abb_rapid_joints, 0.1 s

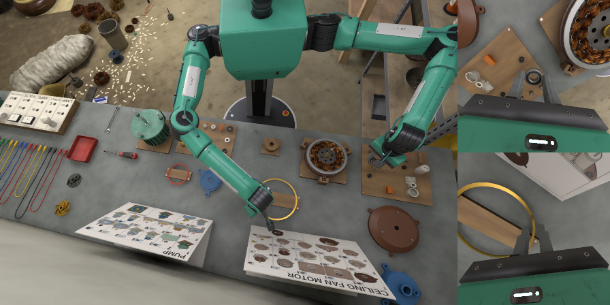R joints 92 8 -108 59 -79 76 15, 721 -26 833, -1 -1 -100, 56 -83 0, 18. L joints 109 69 -114 104 -86 82 -23, 545 436 908, 1 0 -100, -83 -55 -1, 33. Torso joints 562. Base. Camera 864 -38 1810, -38 -11 -92, -2 99 -12
T_ROB_R: MoveAbsJ [92.2,7.9,-108.4,59.1,-78.7,76.0,15.2], vmax, fine, tool0;
T_ROB_R: g_MoveTo 18.1;
T_ROB_L: MoveAbsJ [109.1,69.5,-114.1,104.4,-85.6,82.1,-23.3], vmax, fine, tool0;
T_ROB_L: g_MoveTo 33.3;
Set_torso [562.0];
Set_base [0.0,0.0,0.0];

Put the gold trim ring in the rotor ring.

T_ROB_L: MoveAbsJ [110.1,67.9,-112.0,109.4,-84.1,84.0,-16.3], vmax, fine, tool0;
T_ROB_L: g_MoveTo 0.0;
